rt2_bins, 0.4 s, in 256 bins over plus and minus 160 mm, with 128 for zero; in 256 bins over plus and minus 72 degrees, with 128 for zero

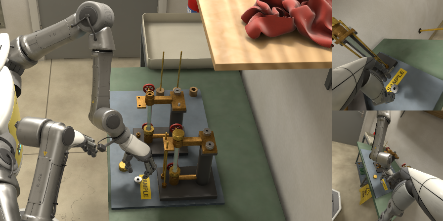R 312 -261 297, 0 0 -100, 79 61 0, 104, tips 9 -10 133, 25 112 135, 7 113 135, -11 113 131. L 526 -133 68, 0 0 -100, -92 38 0, 39, tips 14 -23 134, 25 -78 136, 7 -78 136, -11 -43 71. Base. Camera 385 -1308 1472, 14 72 -68, 99 -14 5

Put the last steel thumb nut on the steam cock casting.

0 128 128 128 128 128 128 0 128 128 128 128 128 128 128 128 128 128 128 128 129 128 126 128 128 128 159 128 128 128 128 128 128 128 128 128 128 128 128 128 128 128
